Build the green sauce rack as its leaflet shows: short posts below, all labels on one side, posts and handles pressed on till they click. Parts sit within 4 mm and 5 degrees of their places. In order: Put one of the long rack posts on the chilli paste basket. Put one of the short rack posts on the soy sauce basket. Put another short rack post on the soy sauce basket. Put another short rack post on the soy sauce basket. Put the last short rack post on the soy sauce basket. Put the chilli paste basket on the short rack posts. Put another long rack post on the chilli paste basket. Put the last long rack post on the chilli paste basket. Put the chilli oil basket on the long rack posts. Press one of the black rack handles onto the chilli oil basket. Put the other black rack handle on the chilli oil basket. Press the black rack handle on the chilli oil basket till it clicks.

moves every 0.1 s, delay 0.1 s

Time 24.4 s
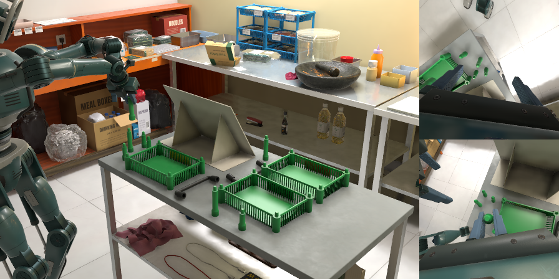C524 R420653698515582555597500474018e365597610 L399659735500600500500500600110e359618797

B508489510
B510486512
B513483514
B515481516
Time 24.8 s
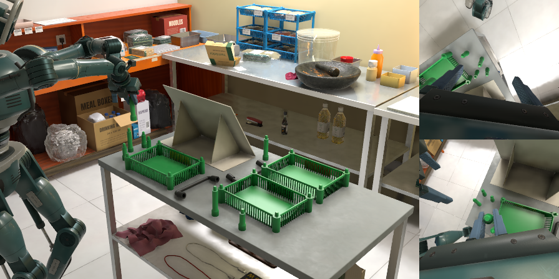C524 R422653696513582556597500478018e370597606 L400659732500600500497500600110e357618793

B516479519
B517477521
B519474523
B521472524
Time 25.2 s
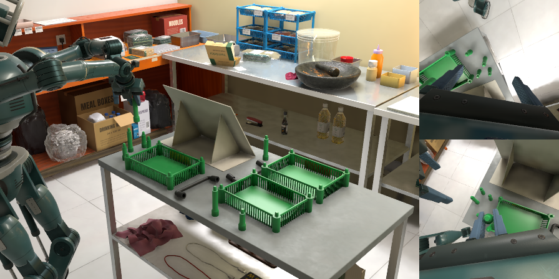C524 R425653692510582557599500484018e380597600 L401659728500600500490500600110e355618785

B523470526
B525469528
B526467529
B526465530
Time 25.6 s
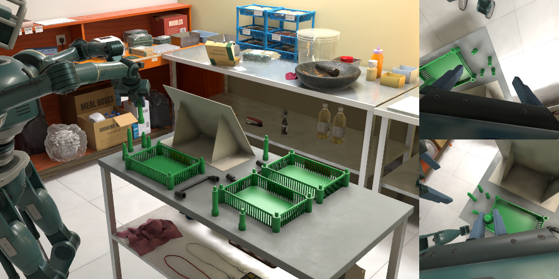C524 R432653687504582557600500493018e393597592 L405660720500600500481500598110e354618775

B527464532
B528463533
B529462533
B530462533
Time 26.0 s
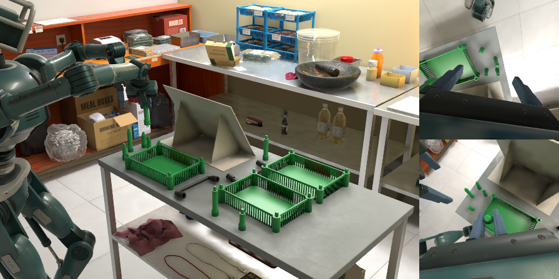C524 R439653682499582557600500503018e409597584 L408659712500600500472500596110e352618762

B531461535
B531461535
B531460535
B531460535
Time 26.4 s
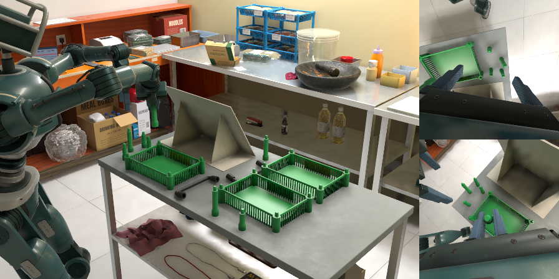C524 R446653678494582557599500512018e427597577 L413659706500600500463500593110e352618748

B530461535
B530461535
B530461534
B529462533
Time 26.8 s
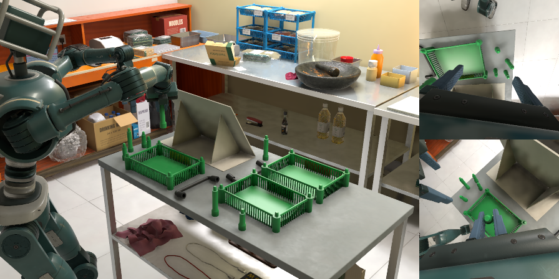C524 R455653674487582556597500523018e446597572 L419659698500600500453500588110e354618735

B529463533
B528464532
B527465531
B525467529
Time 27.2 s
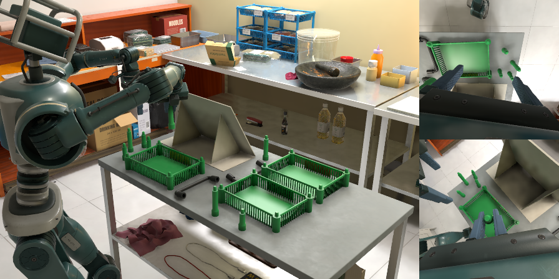C524 R462653672482582555595500531018e464597569 L424659693500600500445500584110e356618722

B524469527
B523470526
B521472525
B519474523
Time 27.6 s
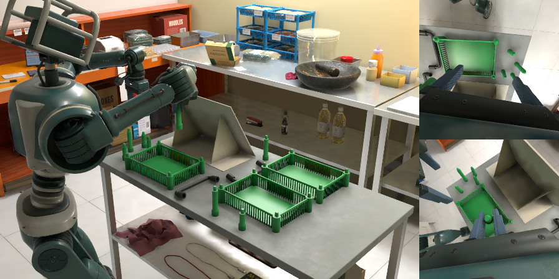C524 R468653671478582553592500539018e478597568 L429659688500600500439500579110e359618712

B518477520
B516479518
B514481517
B512484515
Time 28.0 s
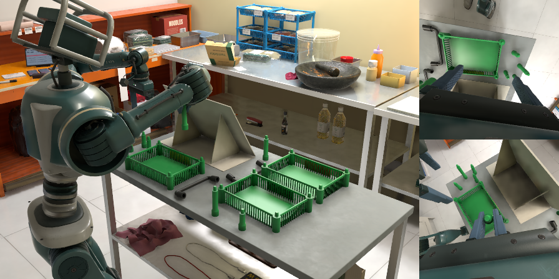C524 R474653670475582552590500544018e489597568 L433659685500600500434500575110e362618706

B511486512
B508489509
B506491507
B504494505
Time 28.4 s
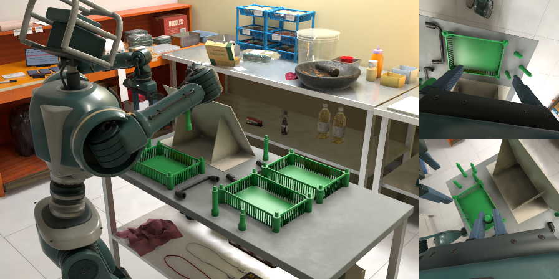C524 R476653670474582551589500547018e495597569 L435659683500600500432500574110e364618702

hold
hold
hold
hold
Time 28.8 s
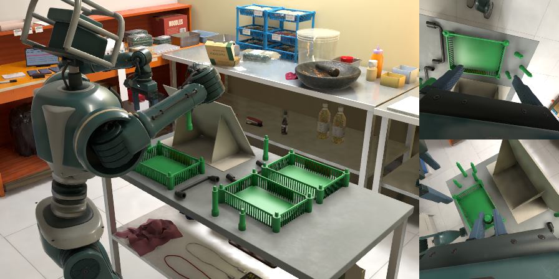C524 R476653670474582551588500547018e495597569 L435659684500600500432500573110e364618701

hold
L498500512500497500460
L494500526500494500460
L491500540500491500460
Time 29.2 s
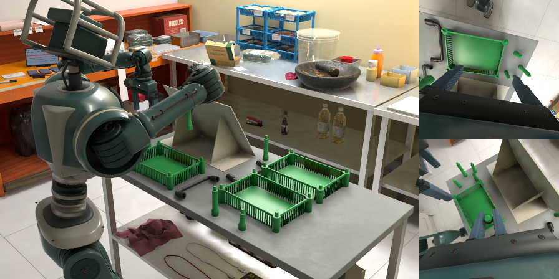C524 R476653670473582551588500547018e495597569 L434659688500600500429500571101e362619701

L490500549500489500460
L489500553500488500460
L488500553501487500460
L489502552501487500463
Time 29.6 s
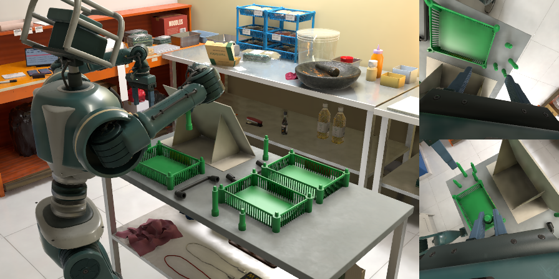C524 R476653670473582551588500547018e495597569 L430660710500600500418500557065e357620700

L489507550501487500500
L492523541500487500500
L494538531500487500500
L496547522501487500500
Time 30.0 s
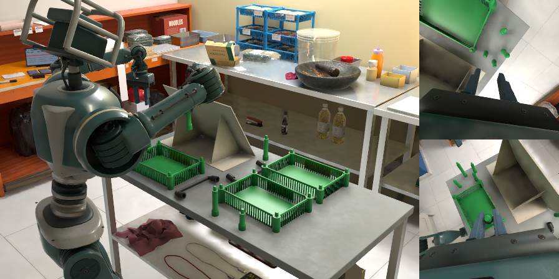C524 R476653670474582551588500547018e495597569 L425671729500600499408500538037e357621700

L497550516501487500500
L498550513500488500500
L498547512500489500500
L498536510501492499500
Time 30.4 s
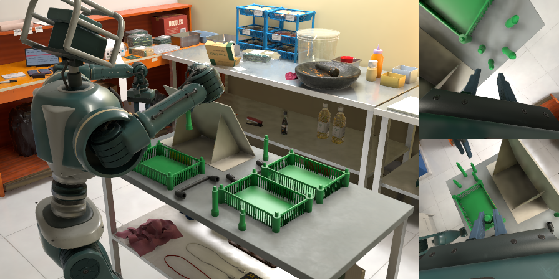C524 R476653670474582551588500547018e495597569 L424689734499600499403499524037e358624700

L499524507501495499500e503500502
L499514504500496500500
L500507502
L499504500500499500500
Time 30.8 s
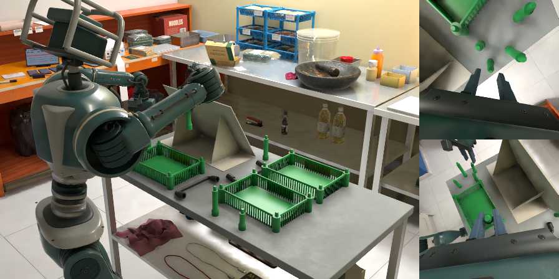C524 R476653670474582551588500547018e495597569 L424697736500600500402500518037e360625700

L500501500
L500500500
hold
L500501500
L499508500
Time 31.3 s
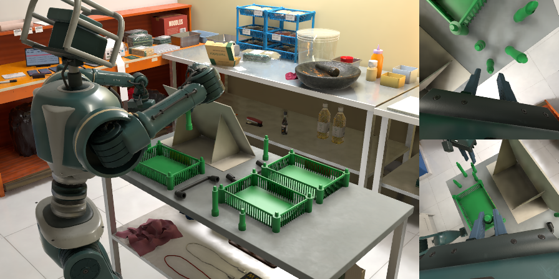C524 R476653670473582551588500547018e495597569 L424697736500600500402500517037e360625700

L498516500
L498521500
L499523500
L500521500
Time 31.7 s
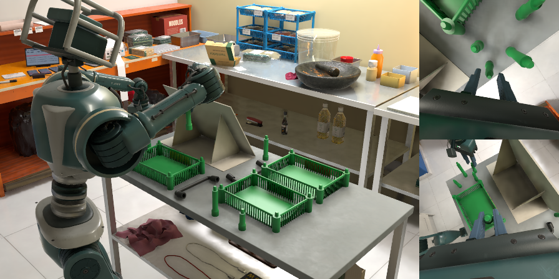C524 R476653670473582551588500547018e495597569 L423706736500600500402500518037e361626701

L500518500500499501500
L500511500
hold
hold
